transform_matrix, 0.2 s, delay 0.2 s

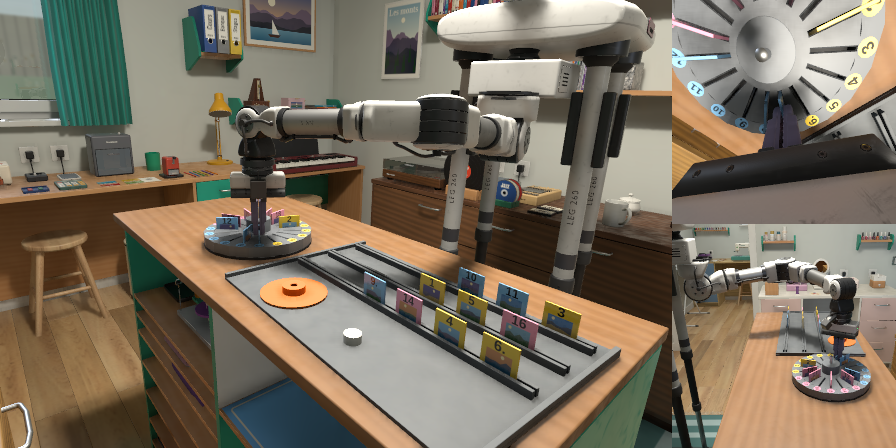R 706 -338 55, 0 0 -100, -77 64 -1, 2. Base. Camera 1288 346 336, -74 -60 -29, -63 77 2
matrix: -0.640 -0.769 0.004 0.706 -0.769 0.640 -0.005 -0.338 0.001 -0.006 -1.000 0.055; gripper: 0.002
base: 0.000 0.000 0.000

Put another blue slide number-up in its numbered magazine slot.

matrix: -0.643 -0.766 0.004 0.706 -0.766 0.643 -0.004 -0.338 0.000 -0.006 -1.000 0.055; gripper: 0.014
